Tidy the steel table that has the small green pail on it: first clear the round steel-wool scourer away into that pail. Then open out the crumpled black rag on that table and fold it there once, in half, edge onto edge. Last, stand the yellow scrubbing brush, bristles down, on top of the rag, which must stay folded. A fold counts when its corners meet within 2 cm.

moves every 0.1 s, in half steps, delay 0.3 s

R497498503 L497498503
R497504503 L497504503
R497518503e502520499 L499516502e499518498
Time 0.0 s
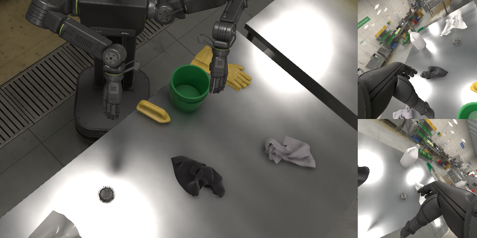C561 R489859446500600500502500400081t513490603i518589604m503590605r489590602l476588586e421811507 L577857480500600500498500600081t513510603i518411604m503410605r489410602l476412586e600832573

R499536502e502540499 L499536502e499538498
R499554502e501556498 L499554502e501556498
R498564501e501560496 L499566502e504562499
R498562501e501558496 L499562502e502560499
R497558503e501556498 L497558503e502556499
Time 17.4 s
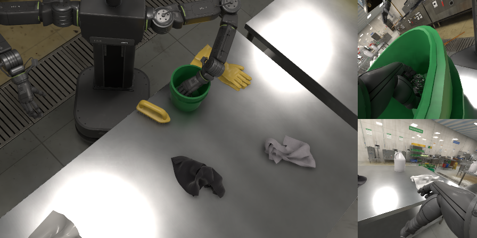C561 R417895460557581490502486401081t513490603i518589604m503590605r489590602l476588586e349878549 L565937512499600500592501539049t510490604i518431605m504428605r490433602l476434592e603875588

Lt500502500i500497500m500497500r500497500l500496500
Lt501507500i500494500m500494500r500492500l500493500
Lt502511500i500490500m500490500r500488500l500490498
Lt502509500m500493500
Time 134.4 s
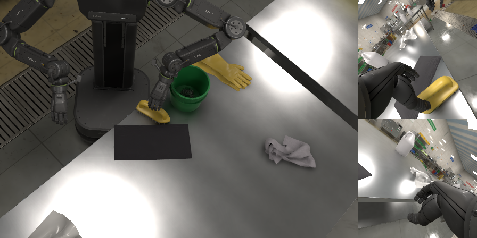C561 R437911456502598480510480403032t513517604i518562605m503562605r489562602l477564592e372884531 L528917487501600500544500590060t512497604i518425606m503424605r489424602l477425592e602860547

L496566501
L496566501
L497560503
L499550502
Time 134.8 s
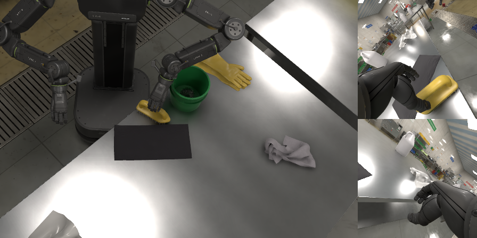C561 R437911456502598480510480403032t513517604i518562605m503562605r489562602l477564592e372884531 L528922487500600500543500590060t512497604i518425606m503424605r489424602l477425592e601862547

L499540502
L499526502
hold
hold
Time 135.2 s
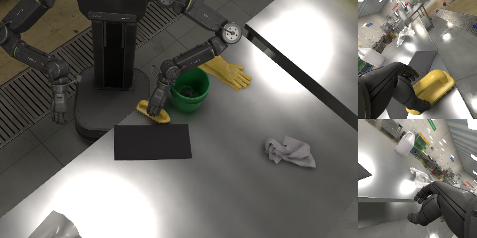C561 R437911456502598480510480403032t513517604i518562605m503562605r489562602l477564592e372884531 L527932487500600500542500591060t512497604i518425606m503424605r489424602l477425592e599867547

L501500502t500496500i500502500m500503500r500502500l500502500
Lt500494500i500504500m500505500r500504500l500504500
Lr500504500l500503500
Lt500495500i500504500m500505500r500505500l499500499
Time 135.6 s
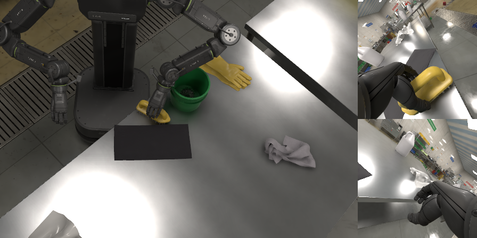C561 R437911456502598480510480403032t513517604i518562605m503562605r489562602l477564592e372884531 L527935487500600500542500591060t512497604i518425606m503424605r489424602l477425592e598869547

Lt500495500i500504500m500505500r500505500l499498499
Lt500495500i500504500m500505500r500505500l499498498
Lt500496500i500505500m500505500r500505500l499493498
Lt500496500i500505500m500505500r500505500
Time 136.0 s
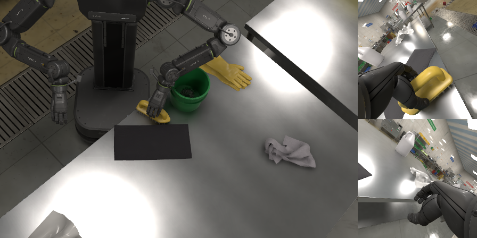C561 R437911456502598480510480403032t513517604i518562605m503562605r489562602l477564592e372884531 L527935487500600500542500591049t513491604i518429606m503430605r489429602l478432593e598869547

Lt500496500i500505500m500505500r500505500l500495499
Lt500496500i500506500m500505500r500505500
Lt500496500i500506500m500505500r500506500
Lt500496500i500506500m500505500r500506500
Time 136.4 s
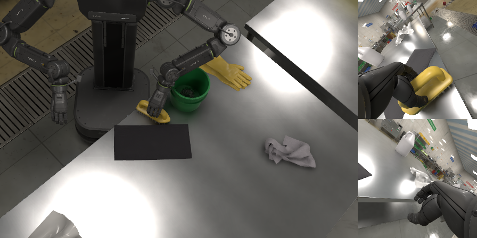C561 R437911456502598480510480403032t513517604i518562605m503562605r489562602l477564592e372884531 L527935487500600500542500591039t513486604i518434606m503436605r489434602l477426592e598869547

Li500506500m500506500r500506500
Lt500497500i500506500m500506500r500506500
Lt500497500i500506500m500506500r500506500
Lt500496500i500506500m500506500r500506500
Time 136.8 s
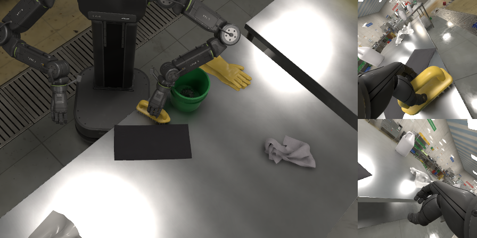C561 R437911456502598480510480403032t513517604i518562605m503562605r489562602l477564592e372884531 L527935487500600500542500591028t513482604i518441606m503442605r489441602l477424591e598869547

Lt500496500i500506500m500506500r500506500
Lt500496500i500500499m500506500r500506500
Lt500496500m500506499r500506500
Lt500496500m500505500r500506500
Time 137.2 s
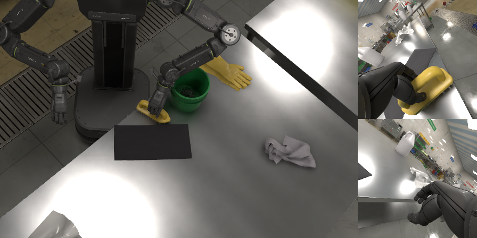C561 R437911456502598480510480403032t513517604i518562605m503562605r489562602l477564592e372884531 L527935487500600500542500591017t513478604i518448606m503449606r489448603l477425591e598869547

Lt499500500i500500501m500501500r500502499l500501500
Lt500496499i500503500m500500499r500503499
Lt500492497i500505498m501501498r501503499
Li500504498r501502499l500501500
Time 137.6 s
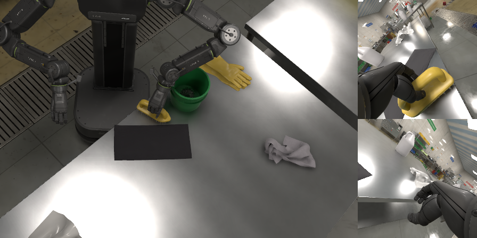C561 R437911456502598480510480403032t513517604i518562605m503562605r489562602l477564592e372884531 L527935487500600500542500591010t513475605i518449605m503456605r489454603l477425591e598869547

Lt500492498i500504499m500502500r501503499
Lt500494499l500501500
Lr500502499l500501500
Lr500502499
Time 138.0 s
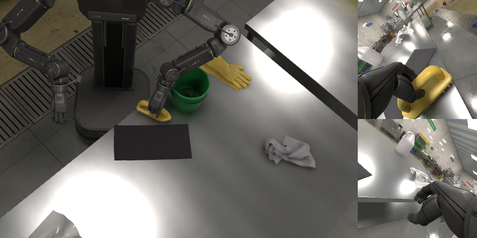C561 R437911456502598480510480403032t513517604i518562605m503562605r489562602l477564592e372884531 L527935487500600500542500591005t513471603i518451604m504457604r490456603l477426592e598869547

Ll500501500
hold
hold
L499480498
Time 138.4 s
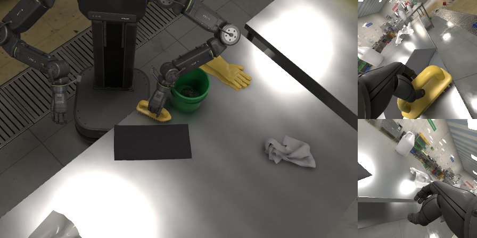C561 R437911456502598480510480403032t513517604i518562605m503562605r489562602l477564592e372884531 L527935487500600500542500591005t513472604i518451605m503458605r490456602l477428592e598869547

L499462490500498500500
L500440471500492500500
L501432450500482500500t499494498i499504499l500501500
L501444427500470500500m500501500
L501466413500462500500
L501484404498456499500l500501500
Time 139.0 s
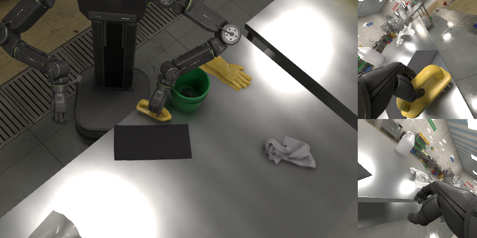C561 R437911456502598480510480403032t513517604i518562605m503562605r489562602l477564592e372884531 L527931485500600500541500591003t513470604i518452605m503459604r490457602l477428592e599868546

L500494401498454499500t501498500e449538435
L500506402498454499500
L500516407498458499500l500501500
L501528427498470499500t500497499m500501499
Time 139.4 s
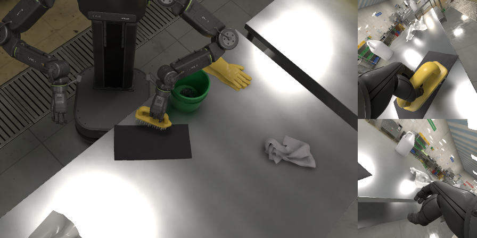C561 R437911456502598480510480403032t513517604i518562605m503562605r489562602l477564592e372884531 L528924472500600501524500597000t513468603i517454604m503459604r490458602l477429592e595871539

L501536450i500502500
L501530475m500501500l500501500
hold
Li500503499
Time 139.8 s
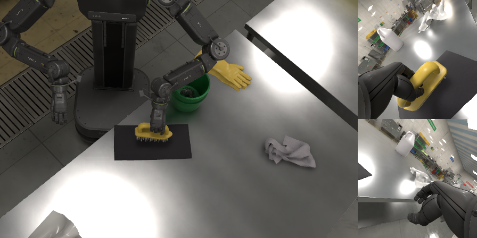C561 R437911456502598480510480403032t513517604i518562605m503562605r489562602l477564592e372883531 L528926456500600500500500600000t513468603i517454604m503460604r490458602l477431592e586877529

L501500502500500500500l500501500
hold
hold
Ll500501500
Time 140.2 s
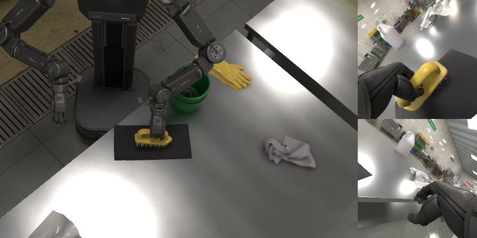C561 R437911456502598480510480403032t513517604i518562605m503562605r489562602l477564592e372883531 L528930453500600500498500600000t513468603i517454605m503461604r490458602l477431592e583879528

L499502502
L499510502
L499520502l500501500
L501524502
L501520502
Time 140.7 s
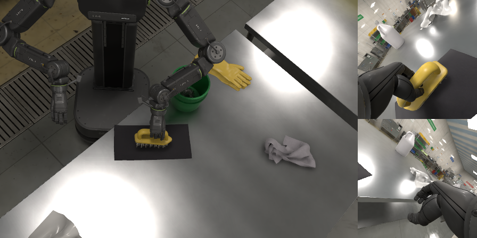C561 R437911456502598480510480403032t513517604i518562605m503562605r489562602l477564592e372883531 L528930453500600500498500600000t513468603i517454604m503461604r490458602l476433592e583879528

L501512502l500501500
Lt500498500i500501500
Lt501500500i500501500l500499500
Lt500501500i500499500m500499500r500499500l500498500
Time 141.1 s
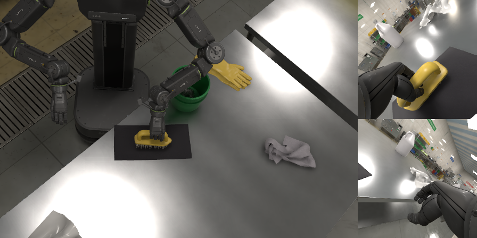C561 R437911456502598480510480403032t513517604i518562605m503562605r489562602l477564592e372883531 L528934453500600500498500600000t513468603i517454604m503461604r490458602l476434592e583880528

L499498502t500502500i500499500m500498500r500497500l500497500
Lt500502500i500498500m500497500r500496500l500497500
Lt500503500i500497500m500496500r500496500l500497500
Lt500510500i500490500m500488500r500491500l500492500
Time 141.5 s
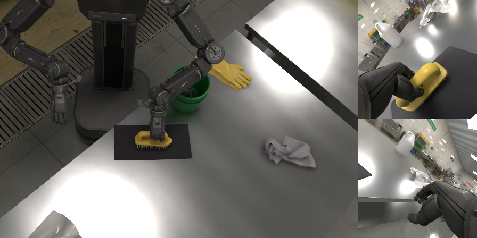C561 R437911456502598480510480403032t513517604i518562605m503562605r489562602l477564592e372883531 L528935453500600500498500600000t513470603i517454605m503460604r490458602l476433592e582881528

Lt500518500i500482499m500479501r500482501l500489498
Lt500524500i500482500r500483501l500489497
Lt500514500i500489500m500485500r500489500l501494498
Lt500503500m500492500r500492500l501499499
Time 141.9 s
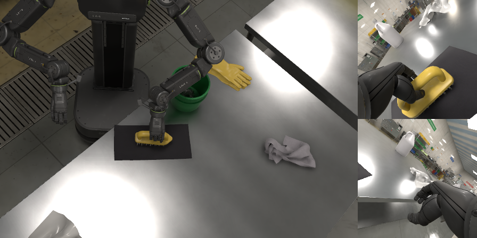C561 R437911456502598480510480403032t513517604i518562605m503562605r489562602l477564592e372883531 L528935453500600500498500600010t513474604i517449605m503455604r490452602l476428592e582881528

Lt500495500l500502501
Lr500497500l500503501
Ll500504502
hold
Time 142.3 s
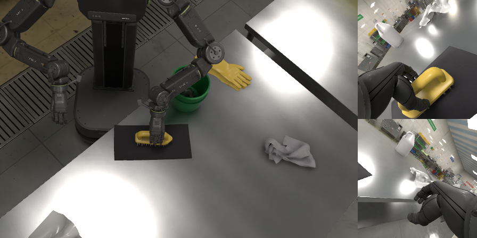C561 R437911456502598480510480403032t513517604i518562605m503562605r489562602l477564592e372883531 L528935453500600500498500600048t513494604i517432605m503434605r490435602l477418589e582881528

Ll500504501
Ll500504501
Ll500504501
L501496502l500504500
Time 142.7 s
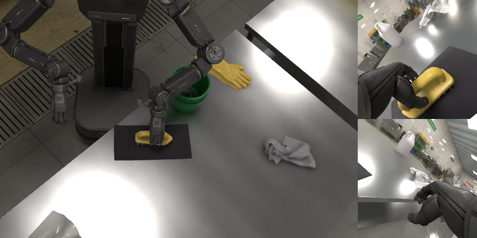C561 R437911456502598480510480403032t513517604i518562605m503562605r489562602l477564592e372883531 L528935453500600500498500600044t513489604i517432605m503433605r490432602l477422591e582881528

L501480502l500504500
L501458502
L503424503
L506396507498502501500e525458491
L519376516496504499500e540444502
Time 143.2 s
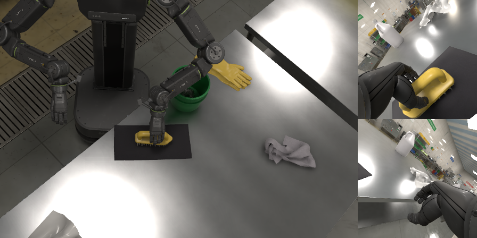C561 R437911456502598480510480403032t513517604i518562605m503562605r489562602l477564592e372883531 L528933453500600500498500600044t513489604i517432605m503433605r490432602l477430592e583880528

L530370527492508500500
L541372537490510501500
L546380539490512501500
L543400536492510500500
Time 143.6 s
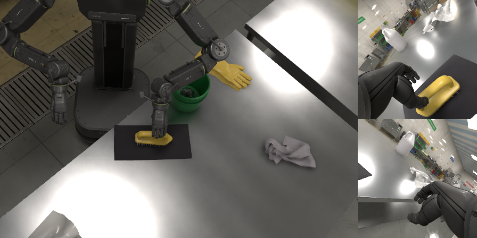C561 R437911456502598480510480403032t513517604i518562605m503562605r489562602l477564592e372883531 L529917454500600498499502600044t513489604i517432605m503433605r490432602l477430592e586875528

L533424528494508500500
L520454519496506501500
hold
hold
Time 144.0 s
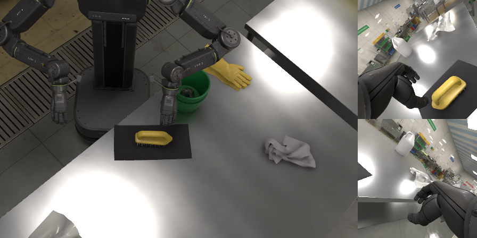C561 R437911456502598480510480403032t513517604i518562605m503562605r489562602l477564592e372884531 L536899459500600493505507600044t513489604i517432605m503433605r490432602l477430592e595864534

hold
hold
hold
hold
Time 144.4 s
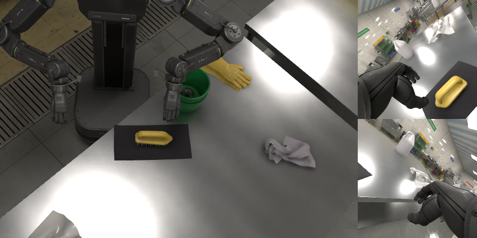C561 R437911456502598480510480403032t513517604i518562605m503562605r489562602l477564592e372884531 L538895461499600491507509599044t513489604i517432605m503433605r490432602l477430592e598860537

hold
hold
hold
hold
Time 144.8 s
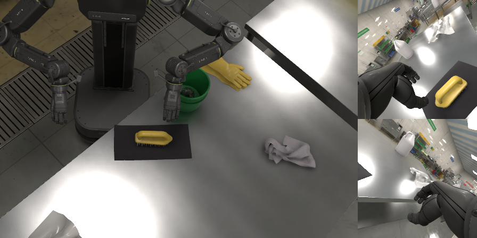C561 R437911456502598480510480403032t513517604i518562605m503562605r489562602l477564592e372884531 L538895461499600491507509599044t513489604i517432605m503433605r490432602l477430592e598860537

hold
hold
hold
hold
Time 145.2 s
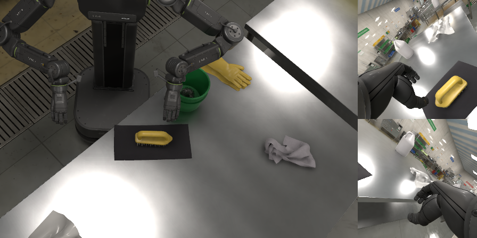C561 R437911456502598480510480403032t513517604i518562605m503562605r489562602l477564592e372884531 L538895461499600491506509599044t513489604i517432605m503433605r490432602l477430592e598860537

done
